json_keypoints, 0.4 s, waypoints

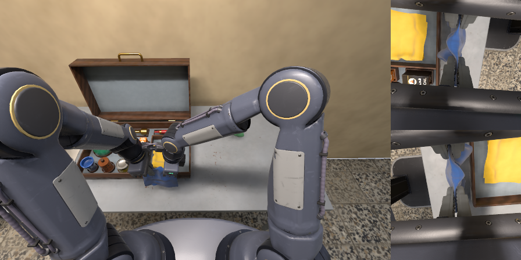R 342 101 174, 0 21 -98, 100 0 0, 4. L 340 167 174, 0 -20 -98, -100 0 0, 4. Base. Head 0 52. Camera 48 1 801, 62 0 -78, 0 -100 0
{"right": {"points": [342.1, 76.0, 291.1, 330.2, 100.9, 173.7, 353.9, 100.9, 173.8]}, "left": {"points": [340.7, 192.0, 291.8, 328.3, 167.4, 174.3, 352.4, 167.5, 174.2]}, "base": [0.0, 0.0, 0.000], "head": [0.000, 0.901]}

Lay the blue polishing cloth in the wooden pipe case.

{"right": {"points": [488.0, 68.4, 222.1, 468.3, 92.8, 105.9, 488.2, 92.9, 104.2]}, "left": {"points": [486.3, 185.4, 222.3, 467.1, 160.5, 106.1, 487.0, 160.7, 104.5]}, "base": [-0.1, -0.2, 0.000]}
